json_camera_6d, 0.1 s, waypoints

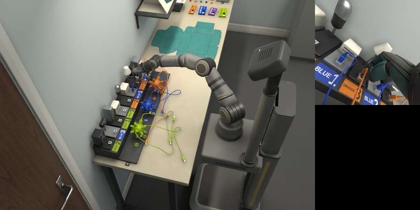R -126 -156 1925, -7 62 78, -92 -35 19, 1, tips 11 30 105, 13 49 106, 5 38 53. Base. Camera 1491, -7 -64 -77
{"arm": {"position": [-0.126, -0.156, 1.925], "rotation": [-0.392, 0.706, -0.590, -0.917, -0.348, 0.193], "gripper": 0.001, "thumb": [0.011, 0.030, 0.105], "index": [0.013, 0.049, 0.106], "middle": [0.005, 0.038, 0.053]}, "base": [0.000, 0.000, 0.000]}

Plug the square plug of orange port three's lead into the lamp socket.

{"arm": {"position": [-0.124, -0.156, 1.925], "rotation": [-0.387, 0.636, -0.668, -0.918, -0.336, 0.211], "gripper": 0.000, "thumb": [0.014, 0.044, 0.101], "index": [0.015, 0.036, 0.102], "middle": [0.005, 0.038, 0.053]}, "base": [0.000, 0.000, 0.001]}
